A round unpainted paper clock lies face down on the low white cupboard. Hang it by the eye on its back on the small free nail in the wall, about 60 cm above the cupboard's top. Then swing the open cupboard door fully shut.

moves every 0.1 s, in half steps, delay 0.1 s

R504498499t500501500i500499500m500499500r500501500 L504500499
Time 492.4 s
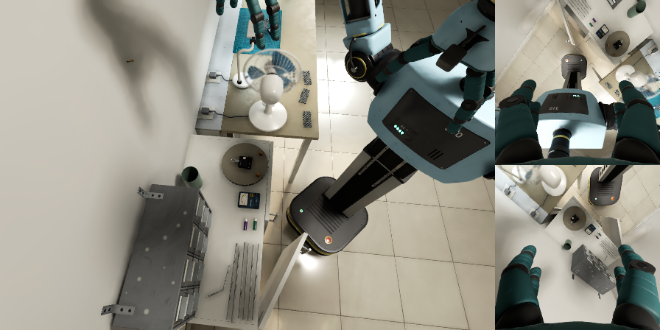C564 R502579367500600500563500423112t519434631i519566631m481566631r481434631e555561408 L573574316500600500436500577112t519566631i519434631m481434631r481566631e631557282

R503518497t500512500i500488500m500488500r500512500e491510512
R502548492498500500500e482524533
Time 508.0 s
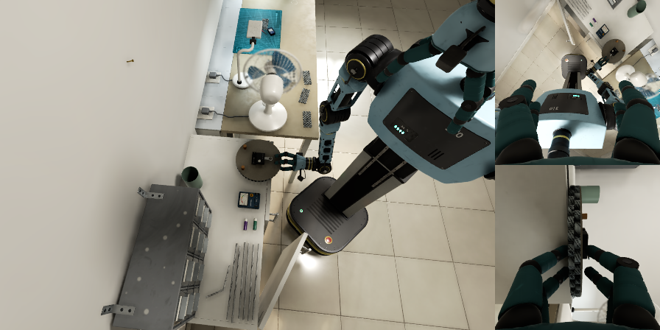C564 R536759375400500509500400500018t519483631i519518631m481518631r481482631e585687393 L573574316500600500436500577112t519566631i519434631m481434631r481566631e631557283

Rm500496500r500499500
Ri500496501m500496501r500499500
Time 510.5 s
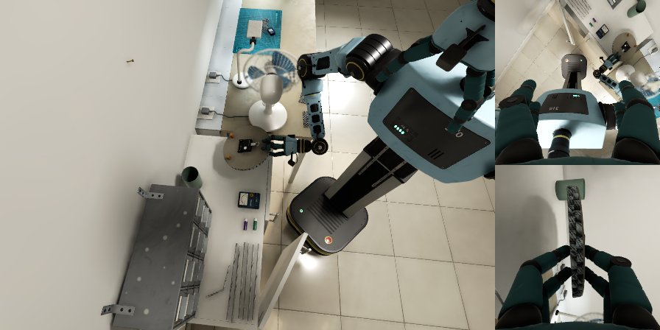C564 R518723377403522511478403502010t519484630i519511631m481511631r481485630e561664430 L573574316500600500436500577112t519566631i519434631m481434631r481566631e631557283

R367376499496498472500
R371372498497498470500
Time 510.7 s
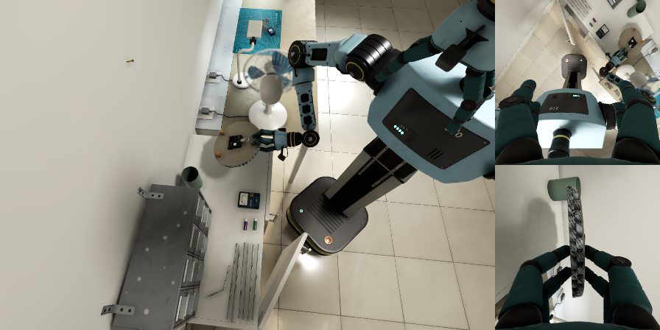C564 R507714377405530510470405503010t519484630i519511631m481511631r481485630e552654433 L573574316500600500436500577112t519566631i519434631m481434631r481566631e631557283

R379366498497498470500
R390358494497498470500
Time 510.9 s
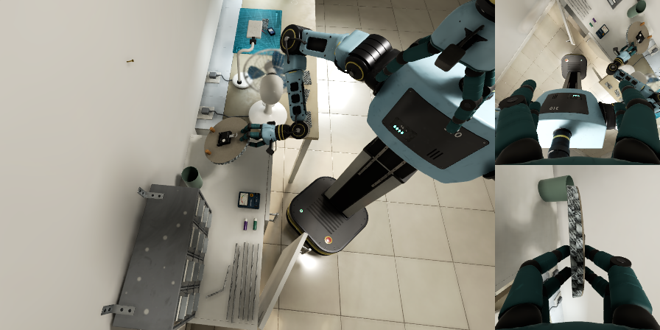C564 R494703378409540509460409504010t519484630i519511631m481511631r481485630e541633435 L573574316500600500436500577112t519566631i519434631m481434631r481566631e631557283

R405348494497500468500
R417340493497502468500
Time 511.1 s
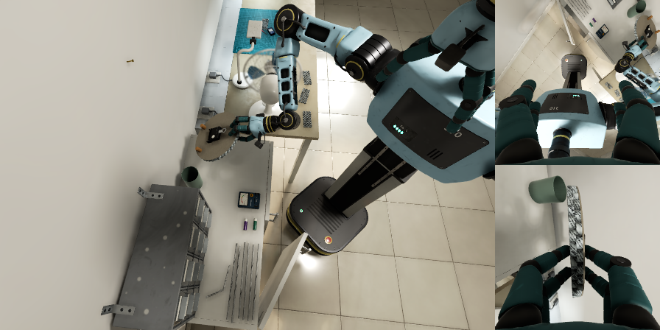C564 R487695377412546508454411504010t519484630i519511631m481511631r481485630e538624434 L573574316500600500436500577112t519566631i519434631m481434631r481566631e631557282

R428332493498502467500
R432328494498502467500
